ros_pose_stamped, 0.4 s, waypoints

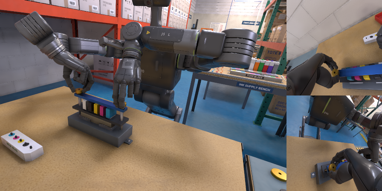R 486 -105 942, 0 1 -100, -74 67 0, 20, tips 15 30 124, 24 65 125, 6 64 125, -10 43 56, -22 42 51. L 488 81 943, 0 -1 -100, -93 -37 0, 19, tips 15 -30 124, 24 -62 125, 6 -66 125, -10 -43 56, -22 -42 51. Base. Camera 883 333 1161, -84 -38 -38, -44 89 9
right_pose: {position: {x: 0.4863, y: -0.1047, z: 0.9420}, orientation: {x: -0.404, y: 0.915, z: 0.003, w: 0.002}}
right_gripper: {position: 0.0199}
right_thumb: {thumb_x: 0.0152, thumb_y: 0.0297, thumb_z: 0.1237}
right_index: {index_x: 0.0239, index_y: 0.0649, index_z: 0.1252}
right_middle: {middle_x: 0.0058, middle_y: 0.0643, middle_z: 0.1246}
right_ring: {ring_x: -0.0103, ring_y: 0.0430, ring_z: 0.0559}
right_little: {little_x: -0.0221, little_y: 0.0419, little_z: 0.0508}
left_pose: {position: {x: 0.4882, y: 0.0806, z: 0.9425}, orientation: {x: 0.828, y: -0.560, z: 0.004, w: 0.003}}
left_gripper: {position: 0.0194}
left_thumb: {thumb_x: 0.0151, thumb_y: -0.0297, thumb_z: 0.1239}
left_index: {index_x: 0.0237, index_y: -0.0624, index_z: 0.1248}
left_middle: {middle_x: 0.0059, middle_y: -0.0657, middle_z: 0.1247}
left_ring: {ring_x: -0.0102, ring_y: -0.0426, ring_z: 0.0559}
left_little: {little_x: -0.0220, little_y: -0.0421, little_z: 0.0510}
base: {forward: 0.0000, left: 0.0000, turn_left: 0.000}

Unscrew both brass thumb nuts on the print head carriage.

right_pose: {position: {x: 0.4858, y: -0.1050, z: 0.9406}, orientation: {x: -0.147, y: 0.989, z: 0.001, w: 0.002}}
right_gripper: {position: 0.0253}
right_thumb: {thumb_x: 0.0146, thumb_y: 0.0267, thumb_z: 0.1239}
right_index: {index_x: 0.0240, index_y: 0.0675, index_z: 0.1253}
right_middle: {middle_x: 0.0063, middle_y: 0.0668, middle_z: 0.1248}
right_ring: {ring_x: -0.0106, ring_y: 0.0424, ring_z: 0.0557}
right_little: {little_x: -0.0214, little_y: 0.0410, little_z: 0.0515}
left_pose: {position: {x: 0.4885, y: 0.0839, z: 0.9417}, orientation: {x: 0.649, y: -0.761, z: -0.001, w: -0.002}}
left_gripper: {position: 0.0250}
left_thumb: {thumb_x: 0.0155, thumb_y: -0.0277, thumb_z: 0.1241}
left_index: {index_x: 0.0238, index_y: -0.0661, index_z: 0.1249}
left_middle: {middle_x: 0.0067, middle_y: -0.0693, middle_z: 0.1248}
left_ring: {ring_x: -0.0102, ring_y: -0.0426, ring_z: 0.0557}
left_little: {little_x: -0.0213, little_y: -0.0413, little_z: 0.0519}
base: {forward: -0.0002, left: -0.0001, turn_left: 0.000}
